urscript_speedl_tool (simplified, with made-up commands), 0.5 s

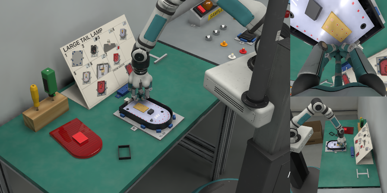R -6 1093 1387, -1 100 8, -62 -7 78, 10, tips 0 -15 145, 13 -4 146, 6 9 145, -8 9 145, -13 -5 146. Base. Camera 1140, 1 62 79, 100 -2 0

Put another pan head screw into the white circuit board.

speedl(in_tool([-0.002, 0.002, -0.011, 0.00, 0.00, 0.00]), a=5)
rq_move(226)
set_thumb([0.000, -0.004, 0.003])
set_index([0.005, -0.002, 0.001])
set_middle([0.006, 0.008, 0.005])
set_ring([-0.004, 0.007, 0.002])
set_little([-0.005, 0.000, 0.002])
set_base([0.000, 0.000, 0.000])
